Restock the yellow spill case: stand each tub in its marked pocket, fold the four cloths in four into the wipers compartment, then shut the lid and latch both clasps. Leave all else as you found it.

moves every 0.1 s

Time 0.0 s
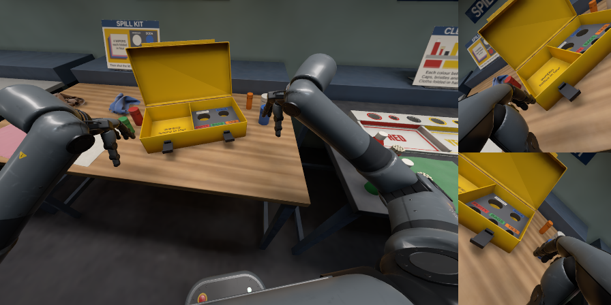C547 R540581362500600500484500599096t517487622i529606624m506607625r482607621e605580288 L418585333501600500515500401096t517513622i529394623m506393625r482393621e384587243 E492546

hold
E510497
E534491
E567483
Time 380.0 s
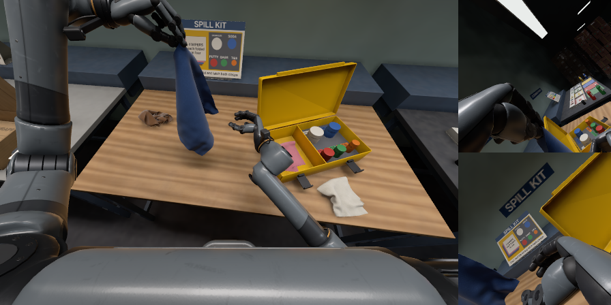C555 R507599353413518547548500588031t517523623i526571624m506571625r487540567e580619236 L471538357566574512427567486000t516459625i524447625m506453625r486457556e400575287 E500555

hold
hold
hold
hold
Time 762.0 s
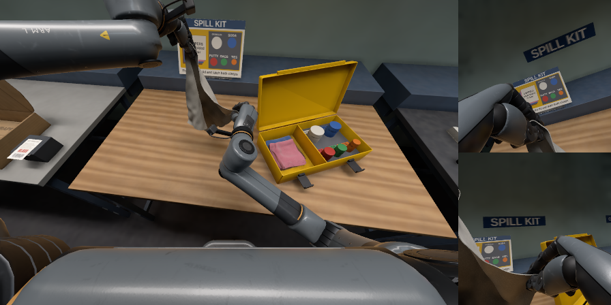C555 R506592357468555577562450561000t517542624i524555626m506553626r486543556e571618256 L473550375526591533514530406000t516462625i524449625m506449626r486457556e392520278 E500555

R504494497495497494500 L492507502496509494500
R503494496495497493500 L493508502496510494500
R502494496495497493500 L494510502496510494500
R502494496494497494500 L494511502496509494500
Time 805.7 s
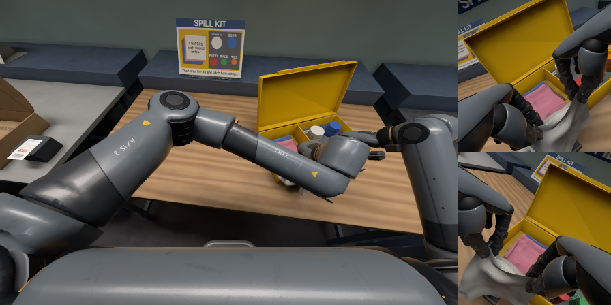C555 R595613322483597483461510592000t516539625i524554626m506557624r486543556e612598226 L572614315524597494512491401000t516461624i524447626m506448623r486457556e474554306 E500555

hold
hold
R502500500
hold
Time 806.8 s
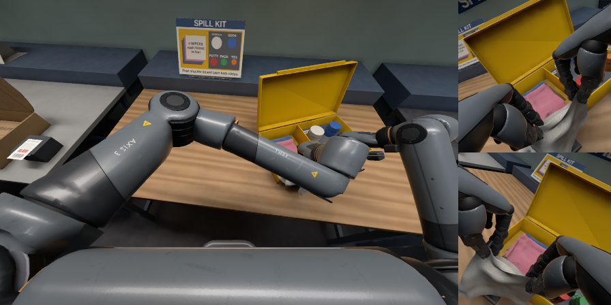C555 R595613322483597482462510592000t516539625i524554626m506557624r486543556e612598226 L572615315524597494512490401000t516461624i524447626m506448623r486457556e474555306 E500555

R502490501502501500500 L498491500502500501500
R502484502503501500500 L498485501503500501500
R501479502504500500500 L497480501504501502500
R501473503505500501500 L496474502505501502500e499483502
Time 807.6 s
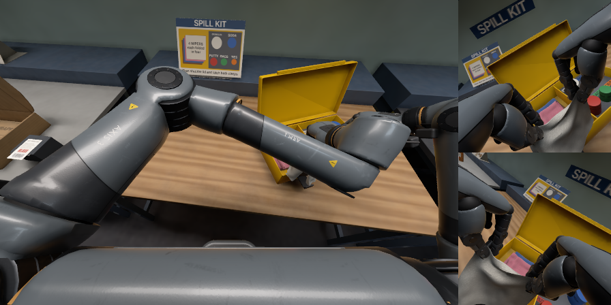C555 R594593324479598496462496592000t516539625i524554626m506557624r486543556e613596230 L571595317520598507512504401000t516461624i524447626m506448623r486457556e474544306 E500555

R500462505507501501500 L496463504508500502500e500471498
R496465507507501502500 L491466506508500503500e496466498
R490467510508500502500 L486467508507500503500e490463498
R484472514507500502500 L480472511506499503500e485465498
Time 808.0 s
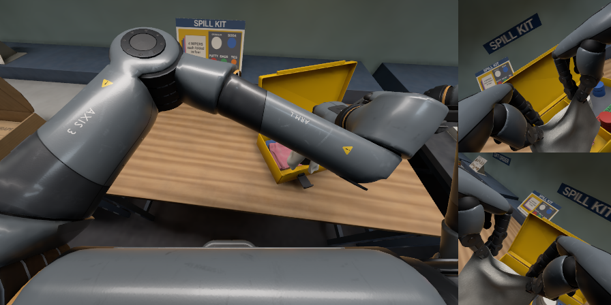C555 R591579327476597506462484591000t516539625i524554626m506557624r486543556e614595236 L568580320517597517511516402000t516461624i524447626m506448623r486457556e473530306 E500555

R478477516506499501500 L474478515506499502500e479475501
R475484518506499501500 L471484517506499502500e475486504
R473489520505499501500 L469489518505499502500e474490504
R472491520505499501500 L468492518504498502500
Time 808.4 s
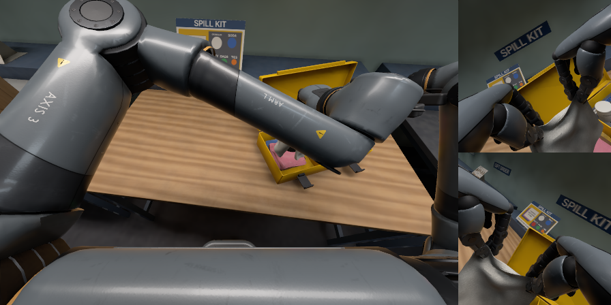C555 R578571336473595514461476589000t516539625i524554626m506557624r486543556e615593244 L555572329514595527513525404000t516461624i524447626m506448623r486457556e463523306 E500555

R472491520505500501500 L468492517504498502500
R472492519505500501500 L468492517504499503500
R472492519505499501500 L467492518504499503500
R472492520505499501500 L467492518504498502500
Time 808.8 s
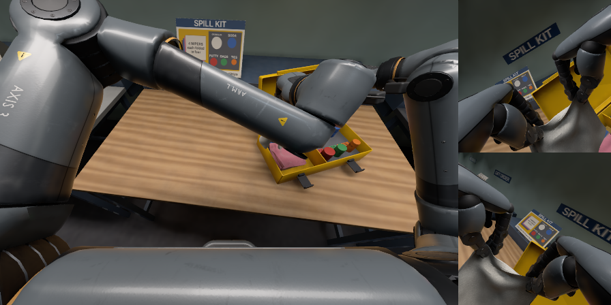C555 R564568344471594519459470586000t516539625i524554626m506557624r486543556e614591252 L542569336511594532514531406000t516461624i524447626m506448623r486457556e451521308 E500555

R472492520505499502500 L468493517504498502500e471493498
R472492520505500502500 L468493517504498502500e472492496
R472492519505500501500 L467493517504499502500
R471493518504500501500 L466493516504499502500
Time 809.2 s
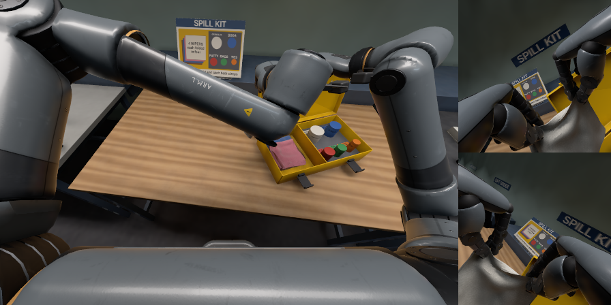C555 R551565352468592524459464584000t516539625i524554626m506557624r486543556e612590261 L528566344508592538515537408000t516461624i524447626m506448623r486457556e439519306 E500555

R470494517504500501500 L465494515503499502500
R469495517504500501500 L464495515503499502500
R469495516504500501500 L464496514503499502500
R469496515504500501500 L464497513503499501500
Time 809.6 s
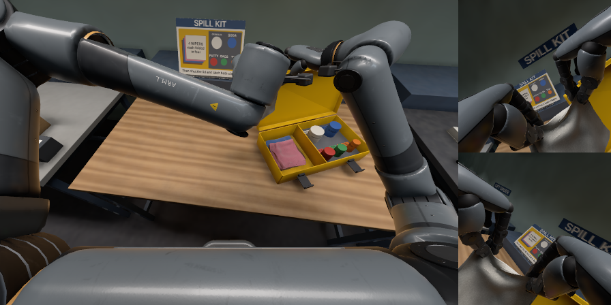C555 R537563359466590528459459581000t516539625i524554626m506557624r486543556e608588271 L514564350506590542515541410000t516461624i524447626m506448623r486457556e426519303 E500555

R469497514504500500500 L464498512503499501500
R469497513503501500500 L463498511503499502500
R468497512503501501500 L463498511
R468498512503501501500 L462498511502500501500
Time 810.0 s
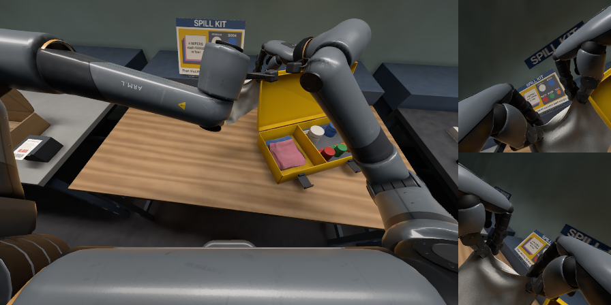C555 R522562364465588531459456580000t516539625i524554626m506557624r486543556e601588280 L499563355505589545515544412000t516461624i524447626m506448623r486457556e413521298 E500555

R468499512503501500500 L462499510502500501500
R467499512503501500500 L462499510502500501500e471502478
R468499511503501501500 L462499510502499501500e473500477
R470499511 L464499509502499502500e475501477
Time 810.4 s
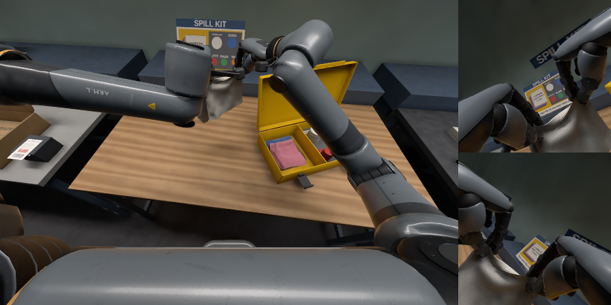C555 R509562368464587533459453578000t516539625i524554626m506557624r486543556e592587288 L486563359504588548515547413000t516461624i524447626m506448623r486457556e400522289 E500555

R473499510502501500500 L467499509502500501500e477502477
R478499509503500500500 L472499508502500501500
R482499508 L476499506
R488499506 L482500504
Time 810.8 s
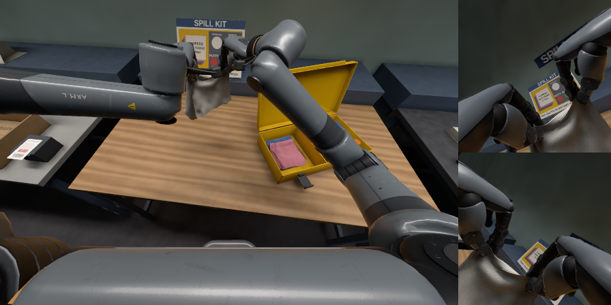C555 R496561371463586535459451577000t516539625i524554626m506557624r486543556e584586293 L474562363503587550515549414000t516461624i524447626m506448623r486457556e393523282 E500555

R494499504501501500500 L488499503
R499500503 L493499501501500501500
hold
hold
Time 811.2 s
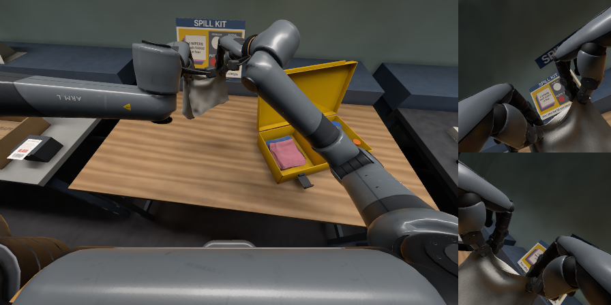C555 R494561372463586536459451577000t516539625i524554626m506557624r486543556e582586294 L472562363503586551514550414000t516461624i524447626m506448623r486457556e391524280 E500555

hold
hold
hold
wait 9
R508500500 L502500499499499500500
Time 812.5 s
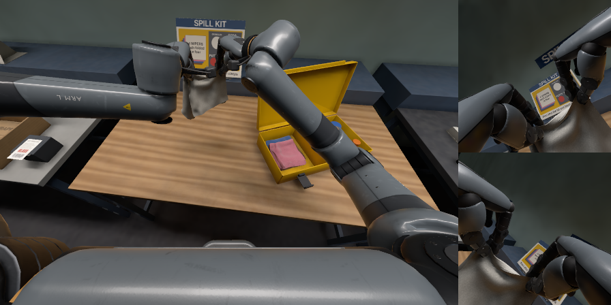C555 R494561372463586536459450577000t516539625i524554626m506557624r486543556e582586294 L472562363503586551514550414000t516461624i524447626m506448623r486457556e391524280 E500555

R513501499 L506501497
R519502498498501499500 L512502496498499500500
R524502497497501499500 L518503494497500499500
R529504495497500498500 L523504493497499499500
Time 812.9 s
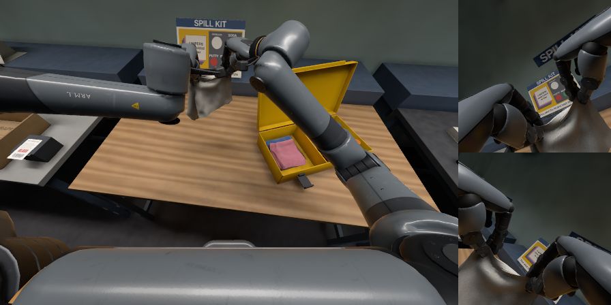C555 R500562371464587534459452578000t516539625i524554626m506557624r486543556e586587292 L477563362504588548515547413000t516461624i524447626m506448623r486457556e395524284 E500555

R533505493497500498500 L527505491497499499500e520496519
R537505492496500498500 L531505490496499499500e523495520
R539505492495500498500 L533505489495499499500e526496521
R539505492495500497500 L534505489495499499500e527498521
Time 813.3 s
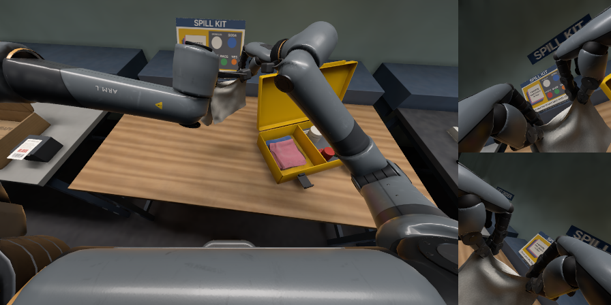C555 R513565367465589529457458580000t516539625i524554626m506557624r486543556e595587286 L491566358505590543517542411000t516461624i524447626m506448623r486457556e404522293 E500555

R538505492496500497500 L533505489496499499500e528498519
R538506491496500498500 L532506489496499499500e529498517
R538506491495500498500 L533506489496500499500
R538505490495500497500 L533506488496500499500
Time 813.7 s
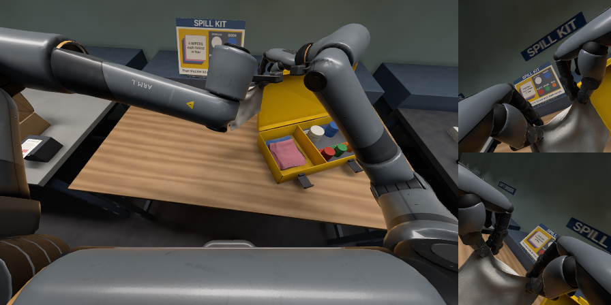C555 R528567362467592522456464582000t516539625i524554626m506557624r486543556e603587278 L506568353506592538519536409000t516461624i524447626m506448623r486457556e417522301 E500555

R538505489496500497500 L533506487495500499500
R537506487496501498500e514502479 L532506486495500498500
R537506486496501498500e512502479 L531506485496500498500
R536506485496501497500 L531506484496500499500
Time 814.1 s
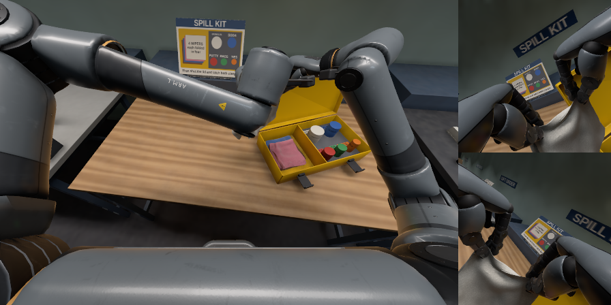C555 R543570356469593517455470584000t516539625i524554626m506557624r486543556e609588269 L520571347509594531520529406000t516461624i524447626m506448623r486457556e430523306 E500555

R535505484496501497500 L531506483496501499500e530499506
R535506483496501498500 L530506482496501499500
R535506482496501498500 L529506481497501499500
R534506481496502498500 L529506480497501499500
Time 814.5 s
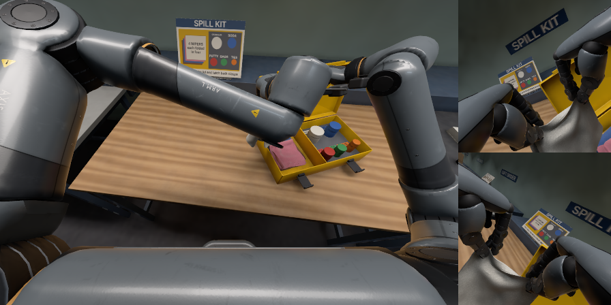C555 R556573349471595512455475586000t516539625i524554626m506557624r486543556e614589259 L534574340511596526519524405000t516461624i524447626m506448623r486457556e443524308 E500555

R533505481496502498500 L529507480496502499500
R534506481496502497500 L529506480496502499500
R534505481496502497500 L528506480497501499500e528501498
R533505480497501498500 L528507480497501499500e528501497
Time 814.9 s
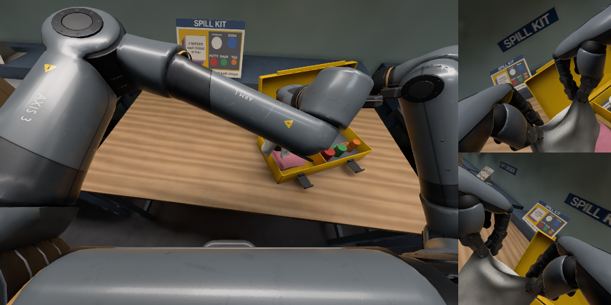C555 R570576340473596508457481588000t516539625i524554626m506557624r486543556e616590249 L547577332513597521518519403000t516461624i524446626m506448623r486457556e455526309 E500555

R533506480497501498500 L529507480496502499500e527505497
R533506480496502498500 L529506480496502499500e527505496
R533506480496502498500 L528506480497502499500e527504494
R533506480496502498500 L528507480497502499500e527505493
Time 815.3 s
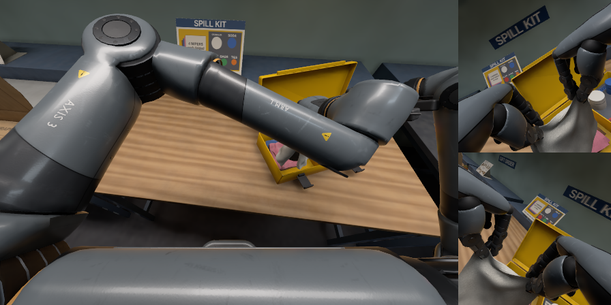C555 R583579332474597504458486590000t516539625i524554626m506557624r486543556e617592239 L560580324515598516516514402000t516461624i524447626m506448623r486457556e467527307 E500555

R532507480496501498500 L528508480496501499500e525507493
R528511482495501497500 L524513481495501498500e521508494
R523517484494501497500 L518518483494501498500
R515519488493501497500 L510520487494501498500
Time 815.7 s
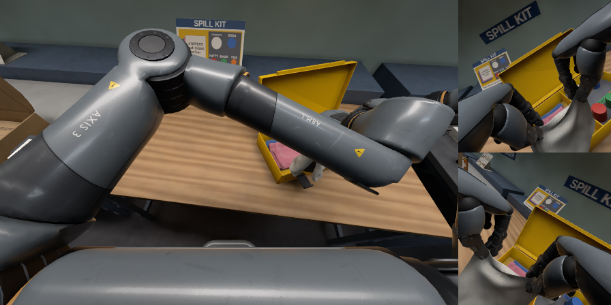C555 R593583324477597499459492591000t516539625i524554626m506557624r486543556e616593232 L570584317517598510515508401000t516461624i524447626m506448623r486457556e477531304 E500555

R508520492494501497500 L504520491494501498500
R505520495494501497500 L501521494495501498500
R504520496495500498500 L500521495495500499500
R503519498496500498500 L499520497496500499500
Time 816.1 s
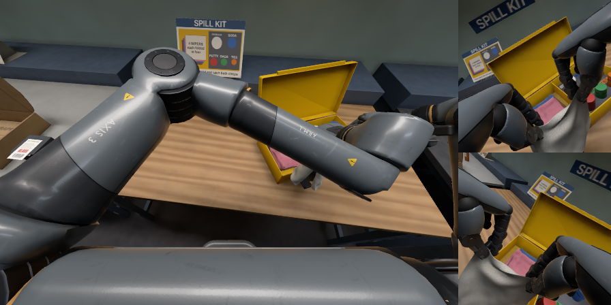C555 R596593320479597489459501591000t516539625i524554626m506557624r486543556e616593228 L573594313520598501515498401000t516461624i524447626m506448623r486457556e478537304 E500555

R503520500497500498500 L499520499496500499500
R502518501497500498500 L498519500
R501516502 L498518501498500500500
R502516503498501499500 L498516502498501499500
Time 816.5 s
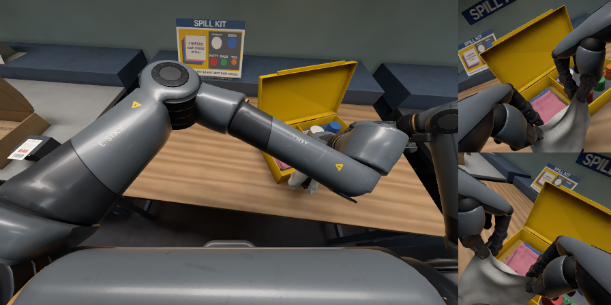C555 R596601320481597485459506591000t516539625i524554626m506557624r486543556e615594227 L573602313521598497515494401000t516461624i524447626m506448623r486457556e477541305 E500555

R502516502498501499500 L498516502498501499500e498504501
R502515502 L498517501498500500500
R502515502499500498500 L498516501498500500500
R502513502 L498513501
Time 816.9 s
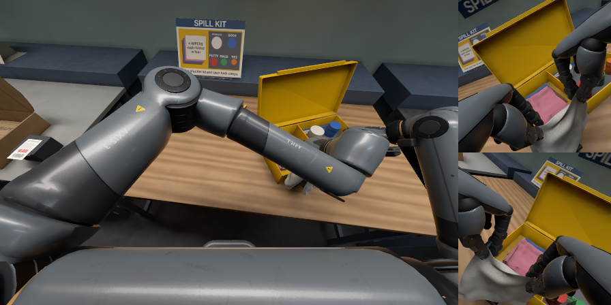C555 R595608321481597482459509591000t516539625i524554626m506557624r486543556e614595226 L572609313522597495515491401000t516461624i524447626m506448623r486457556e477544305 E500555

R502509502499500499500 L498510501499500500500
R502505501 L498506500
hold
R502499500500501499500
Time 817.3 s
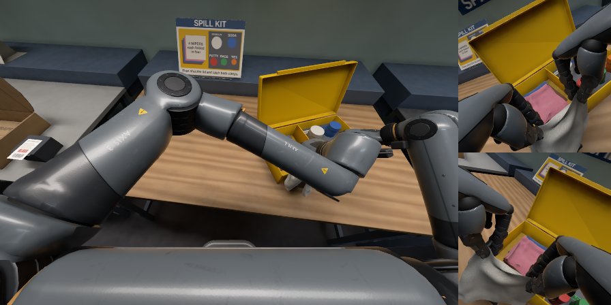C555 R595610321482597481459510591000t516539625i524554626m506557624r486543556e614595226 L572611314522597494515490402000t516461624i524447626m506448623r486457556e477545305 E500555

hold
hold
hold
hold
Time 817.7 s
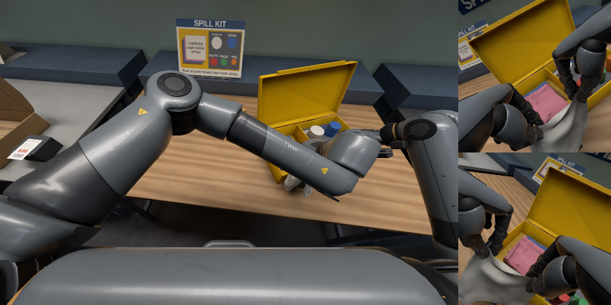C555 R595610321482597481460510591000t516539625i524554626m506557624r486543556e614595226 L572611314522597494515490402000t516461624i524447626m506448623r486457556e477545305 E500555

hold
hold
hold
hold
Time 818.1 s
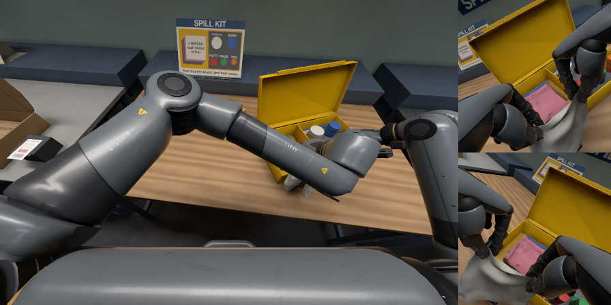C555 R595610321482597481460510591000t516539625i524554626m506557624r486543556e614595226 L572611314522597494515490402000t516461624i524447626m506448623r486457556e477545305 E500555

hold
hold
R502501504499500499500 L498502503498501499500
R501502508497501498500 L496503507497501499500
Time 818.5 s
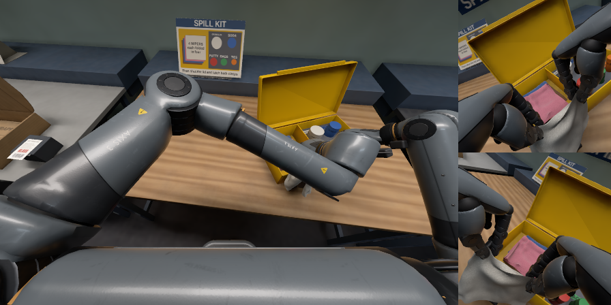C555 R595611322482596481460511591000t516539625i524554626m506557624r486543556e614595227 L572612314523597493514489402000t516461624i524447626m506448623r486457556e476545306 E500555

R499503513496501498500 L495504512495501499500
R499504516495501498500 L494506515494501499500
R499505516494501497500 L494506516494501498500
R499505516494502497500 L494506516494501498500
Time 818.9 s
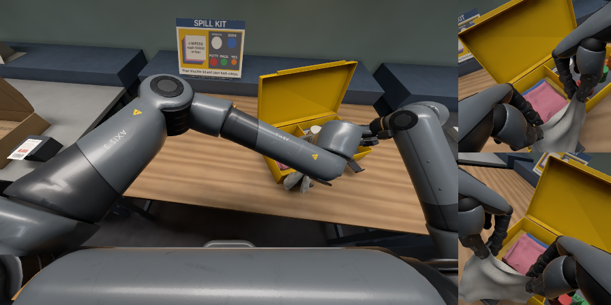C555 R594613327484595473461519590000t516539625i524554626m506557624r486543556e616592235 L571614320525596485513482403000t516461624i524447626m506448623r486457556e472548307 E500555

R498506516495502497500 L494507516494501498500
R498507517495501497500 L494508516494501499500
R499509516496501498500 L494510516495501499500
R499510515496501498500 L494511515496501499500e494504502
